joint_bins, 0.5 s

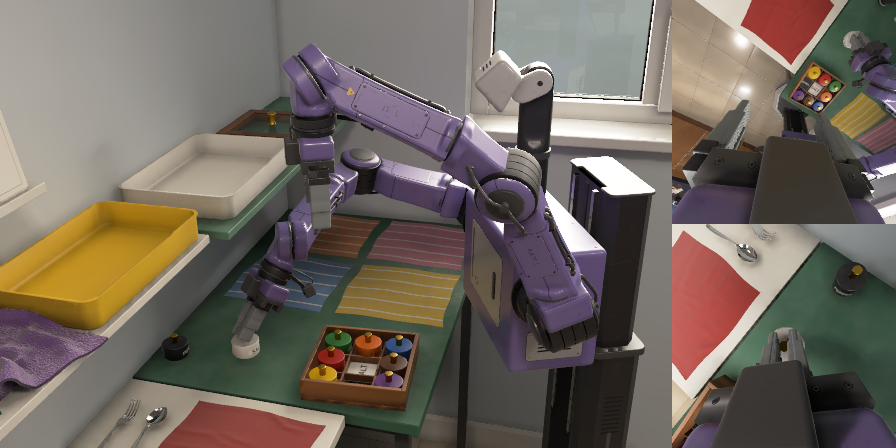R joints 105 27 77 93 -84 -67 66, 619 -20 872, 53 23 -82, 41 -91 0, 14. L joints 161 10 27 50 47 -155 81, 474 215 1231, 0 0 -100, 0 -100 0, 94. Torso joints 593. Base. Camera 557 1340 1709, -9 -91 -41, -99 11 -3

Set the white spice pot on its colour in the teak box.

147 143 133 190 133 117 156 1 128 129 128 129 126 130 127 255 129 128 128 128
